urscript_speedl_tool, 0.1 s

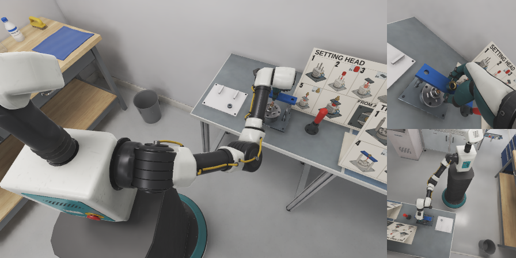R 314 764 673, 0 100 0, 48 0 88, 33, tips 15 23 124, 24 70 125, 7 70 125, -10 43 56, -22 41 51. Base. Camera 928, -6 83 55, 100 8 0

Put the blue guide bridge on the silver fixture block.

speedl(in_tool([-0.007, -0.006, 0.049, 0.00, 0.00, 0.00]), a=5)
rq_move(207)
set_thumb([0.000, 0.000, 0.000])
set_index([0.000, 0.000, 0.000])
set_middle([0.000, 0.000, 0.000])
set_ring([0.000, 0.000, 0.000])
set_little([0.000, 0.000, 0.000])
set_base([0.000, 0.000, 0.00])
